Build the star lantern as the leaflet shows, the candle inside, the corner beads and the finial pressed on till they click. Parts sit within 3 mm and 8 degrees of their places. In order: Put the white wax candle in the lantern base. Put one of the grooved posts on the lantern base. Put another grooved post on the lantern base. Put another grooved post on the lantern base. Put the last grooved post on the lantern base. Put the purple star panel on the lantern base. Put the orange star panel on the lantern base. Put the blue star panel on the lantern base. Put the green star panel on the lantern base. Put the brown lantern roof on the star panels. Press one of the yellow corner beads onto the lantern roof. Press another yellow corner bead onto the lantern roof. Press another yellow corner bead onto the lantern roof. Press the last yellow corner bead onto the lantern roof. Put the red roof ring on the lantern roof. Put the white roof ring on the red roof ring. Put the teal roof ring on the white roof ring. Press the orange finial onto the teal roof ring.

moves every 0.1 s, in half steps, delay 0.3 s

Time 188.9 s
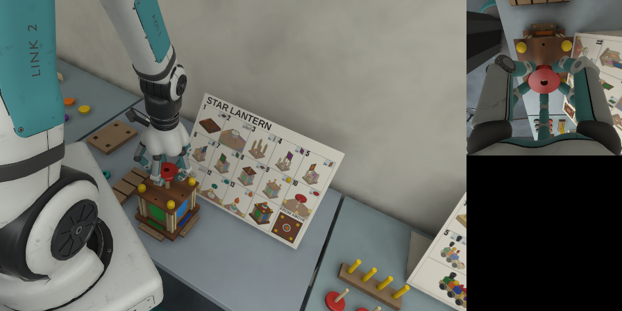C544 R477639377500600500600500508052t500465646i533489646m520528646r481527646l468489646e461490325

R502508500
R502508498
R500508496t500506498m495490496r505493497
R500510496
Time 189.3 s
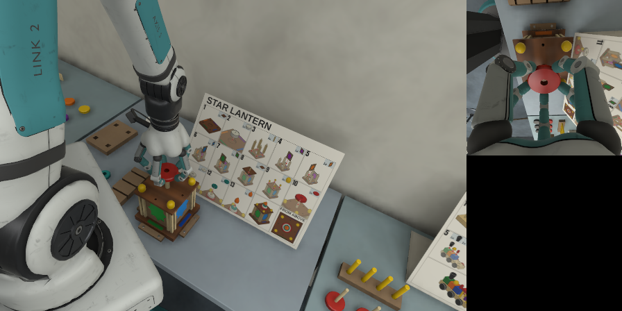C544 R477639377500600500600500508052t500465646i533489646m520528646r481527646l468489646e461490326

R500516498
R500524498
R500530498
R500530498
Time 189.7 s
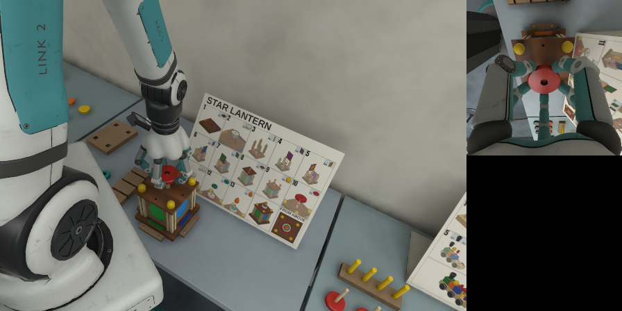C544 R478642377500600500600500508052t500465646i533489646m520527646r481527646l468489646e462491328

R500528498
R500524498
R500518498
R500510498
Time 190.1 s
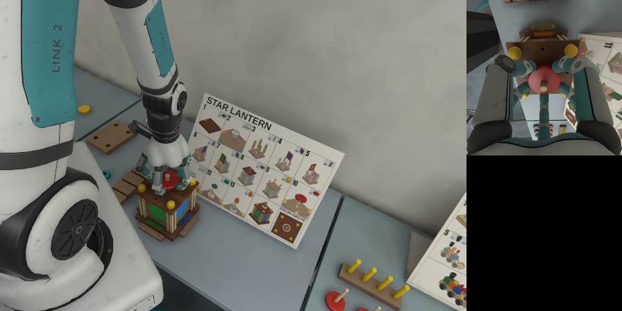C544 R478648377500600500600500508052t500465646i533489646m520527646r481527646l468489646e464494335

R500504496
hold
hold
hold
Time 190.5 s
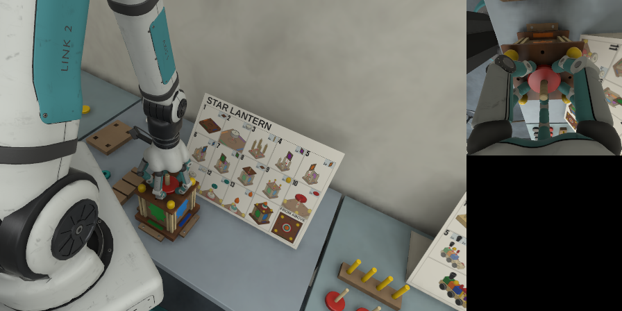C544 R478652377500600500600500508052t500465646i533489646m520527646r481527646l468489646e465496339

hold
hold
R498500498
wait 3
Rt500503499i495502498m497495498r502496499l505501498
R500498496t500499500i499500500m500499500r500499500l501500500
Ri501500500m501500500r500501500l499500500
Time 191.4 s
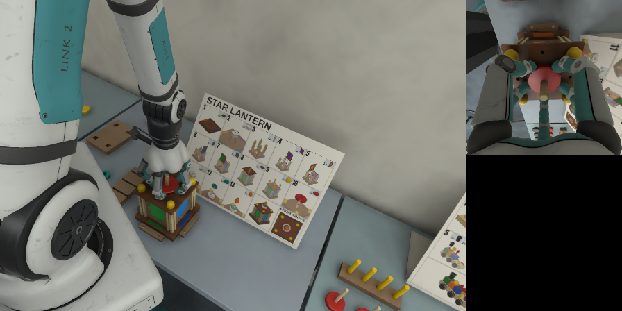C544 R477652377500600500600500508052t500465646i533489646m520527646r481527646l468489646e465496339

Rm501501500r500501500
Rt500499500i501500500r499501500l499500500
Ri501500500m501501500r499501500
Rt500498500i502499500m501502500r498502500l498499500
Ri502499500m501502500
Rm501501500r499501500
Ri501500500
hold
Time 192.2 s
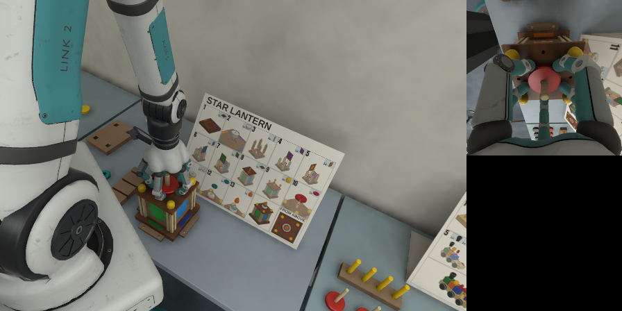C544 R478652377500600500600500508056t500462646i535488646m521529646r479528646l466489646e465496339

hold
R500486498
R500470498
R498452498m501501500r499502500l499500500
R498442498t500499500i501500500m501502500
R495444508r499502500l498499500
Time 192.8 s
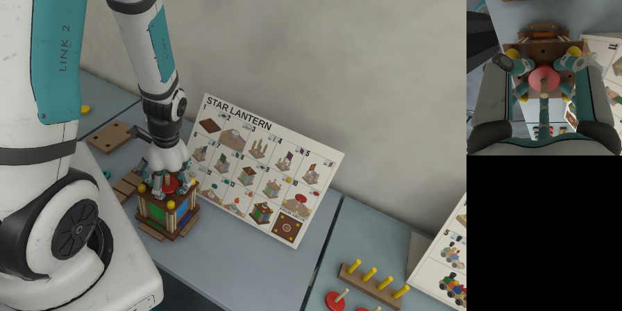C544 R478650377500600500600500508059t500461646i537488646m522530646r478530646l464488646e465495338

R490454521t500501500i499501500m499499500r501499500l501500500
R480474552t500500501i500501500m500499500r500499500l501500500
R473492582t500510497i486505495m491488495r509488495l514505495
R469514603t500501500i499500500m500499500r500499500l501500500
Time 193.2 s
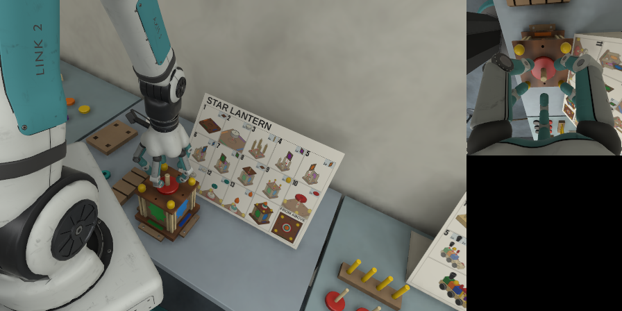C544 R477640378500600500600500508062t500460646i537488646m523532646r477531646l463488646e461490328

R470530613t500501500i501499501m500501501r500501501l499500501
R469538615t500511496i487504495m492489495r508489495l513504495
R469540617t500500501i501500501m501501501r499501501l499500501
R467540617t500503500i495502499m497495499r503496499l505502499
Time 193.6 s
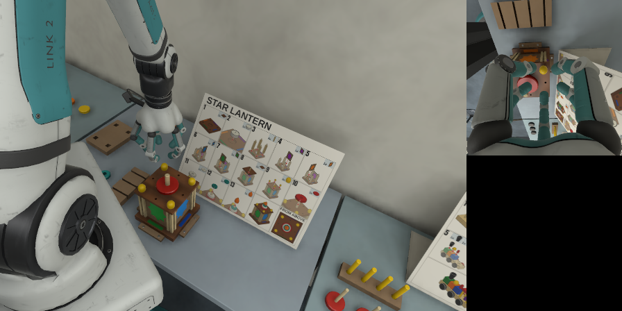C544 R470639397500600499600500508051t500465646i532490645m519527645r481526645l469490645e459493335

R467540617t500494502i508497503m505507503r495507503l492497503
R467542617t500496501
R467542617i505498502
R467544615
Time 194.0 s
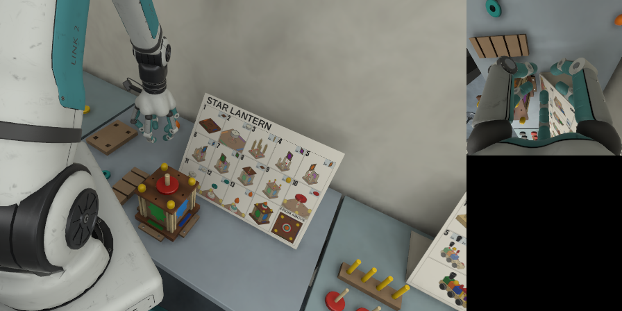C544 R463648423500600499600500508044t500469645i528491645m517523645r483524645l472491645e458505356

R469544615
R470542611
R472540606
R473540596
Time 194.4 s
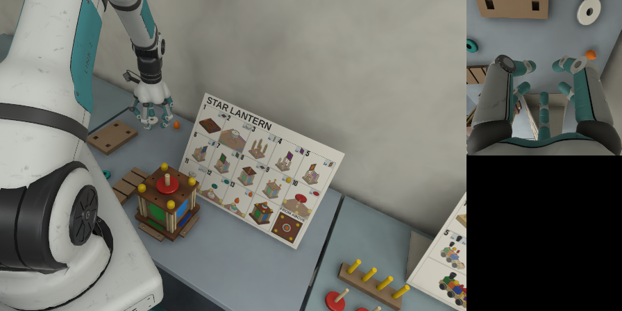C544 R456658449500600499600500508054t500465646i534489647m521528646r479528646l467489646e455523373

R477538586
R483534563
R490528537
R496516516
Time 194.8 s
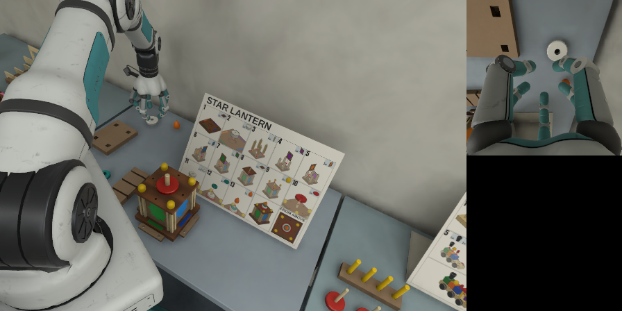C544 R450666469500600499600500508054t500464646i534489647m521529646r479528646l467489646e451546385

hold
R500498498
hold
hold
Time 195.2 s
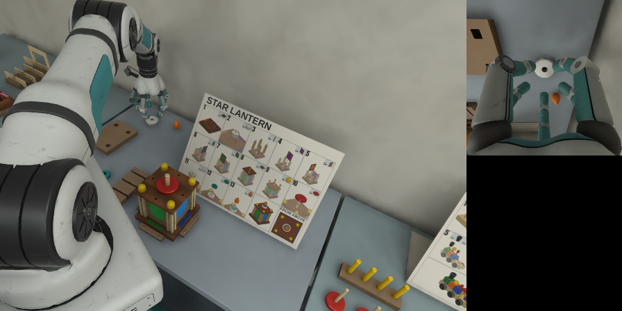C544 R447673479500600499600500508054t500464646i534489647m521529646r479528646l467489646e450562389

hold
hold
R498494498
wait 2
R500498496
hold
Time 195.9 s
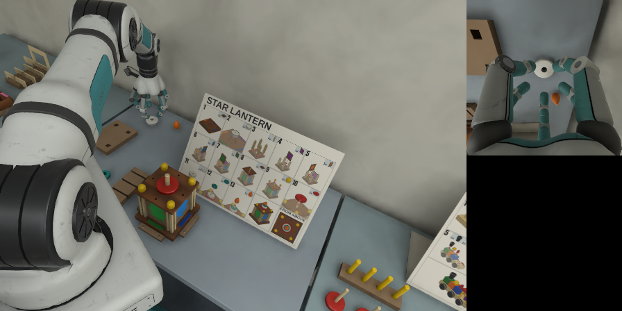C544 R447673479500600500600500508054t500464646i534489647m521529646r479528646l467489646e450562389

R500502496
R500514498
R498528498
R498534498
R498532496
R500526496
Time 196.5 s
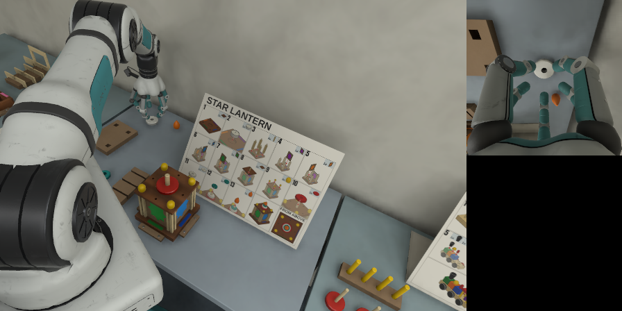C544 R447674479500600500600500508054t500464646i534489647m521529646r479528646l467489646e450563389

R500520496t500502500i497501500m499498500r501498500l502501500
R500514496i496501499
R500508496t500501500i499500500m500500501r500500501l499500500
Ri499500500m500501500r500501500l499500500
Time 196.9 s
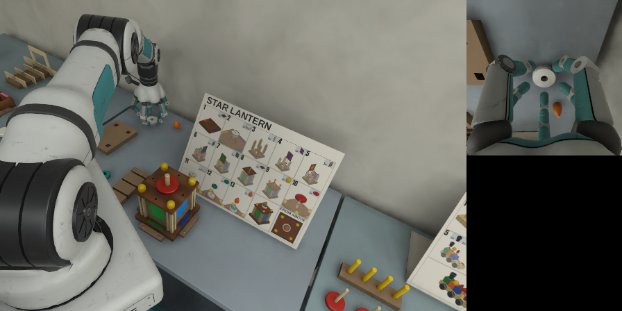C544 R447681479500600500600500508054t500464646i534489647m521529646r479528646l467489646e450569389

Rt500503499i495502499m497496499r503496499l504502499
Rt500507498i490503497m494492497r506492497l510503497
Rt500508497i489504496m493490496r507490496l512504496
Rt500507498i491503496r506492496l510503496
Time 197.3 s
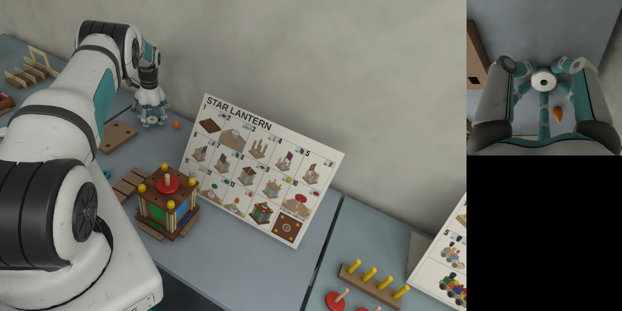C544 R447684479500600500600500508052t500466646i531490646m520527647r480527647l467489646e450571389

hold
hold
Rt500504498m495494497
hold
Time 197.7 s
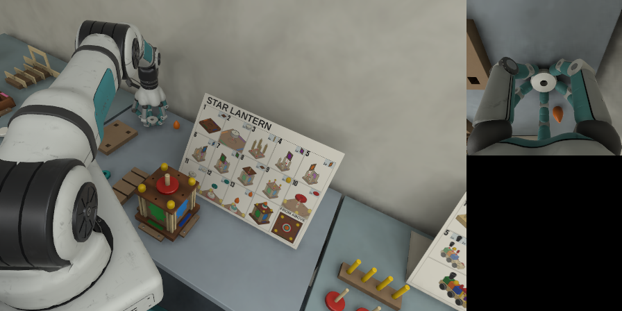C544 R447684479500600500600500508040t500472645i527491645m516523645r483523645l472491645e450571389

hold
R498484496
R501468492
R505458476
R511456453
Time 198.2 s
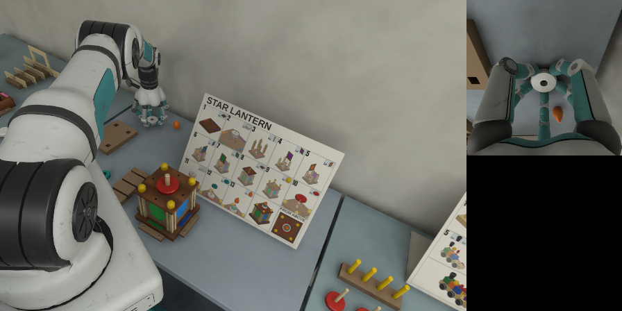C544 R447684479500600500600500508040t500472645i527491645m516523645r483523645l472491645e450571389

R518452431
R523452418
R526450406
R530448393
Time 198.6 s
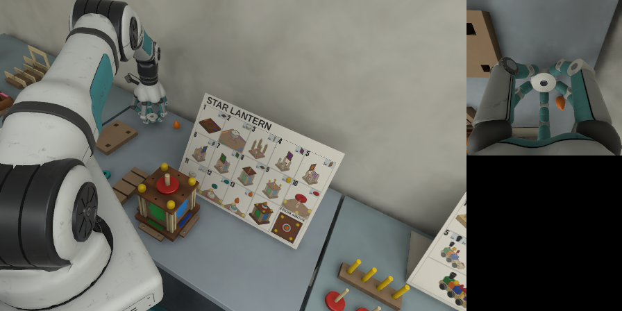C544 R449677475500600500600500508040t500472645i527491645m516523645r483523645l472491645e451558388

R530446387
R531444385
R531446385
R531446385
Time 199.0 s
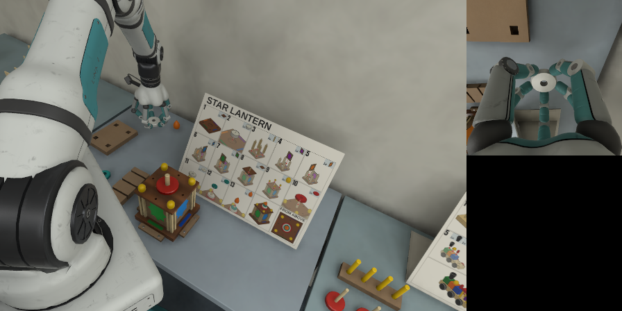C544 R454666455500600501600500508040t500472645i527491645m516523645r483523645l472491645e454534379

R533448385
R533448383
R531448383
R531446385
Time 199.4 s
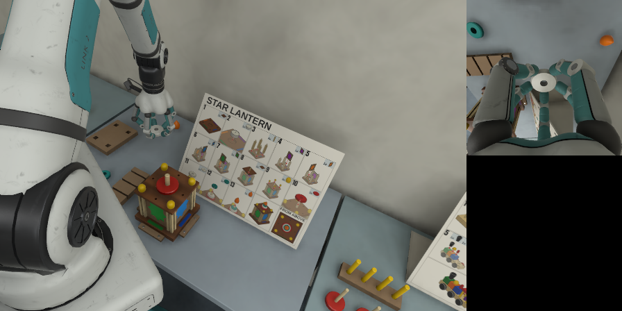C544 R460656434500600501600500508040t500472645i527491645m516523645r483523645l472491645e457513365

R531448385
R533450385
R532462393
R529480403i492504497m496494497r504493497l508504497
